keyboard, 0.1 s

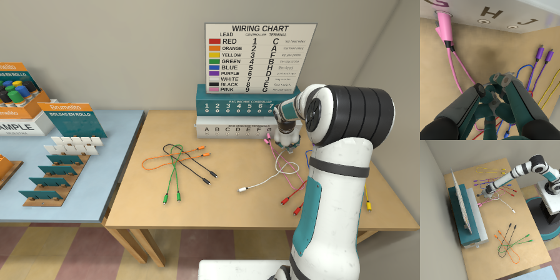R 361 670 616, 33 94 14, 63 -11 -77, 9, tips 0 23 109, 12 -4 148, 6 10 147, 1 -2 127, 22 10 84. Base. Head 0 45. Camera 1557, 0 71 71, 100 0 0

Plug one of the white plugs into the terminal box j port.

> d4 s1 q7 z8
